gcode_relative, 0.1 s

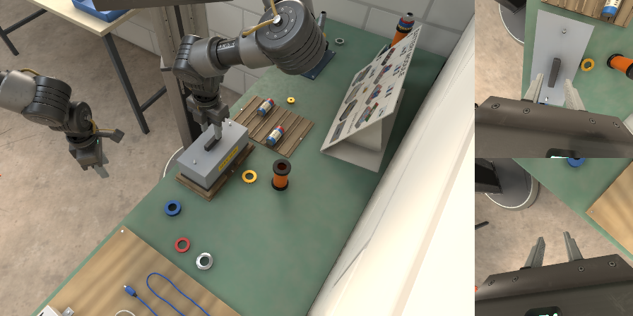R 408 -222 960, 0 0 -100, 98 17 0, 37. L 316 80 966, 0 0 -100, 64 77 0, 40. Base. Camera 943 138 1708, -58 1 -82, 8 100 -4

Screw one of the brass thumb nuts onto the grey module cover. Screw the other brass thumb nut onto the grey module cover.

M100 (base) -0.1 0.0 0.6
